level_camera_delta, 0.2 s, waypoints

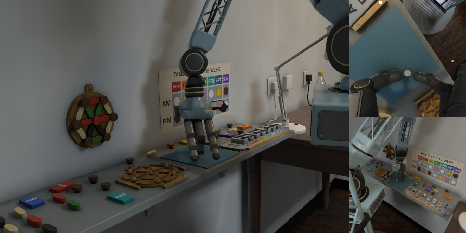R 59 324 1051, 2 99 -14, 11 -15 -98, 24, tips 0 -25 158, 30 125 157, 0 22 160, -30 125 157. Camera 340, -1 19 98, 100 4 0

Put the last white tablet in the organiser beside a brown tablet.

R500506500500500500500i500499500m500500500r500499500
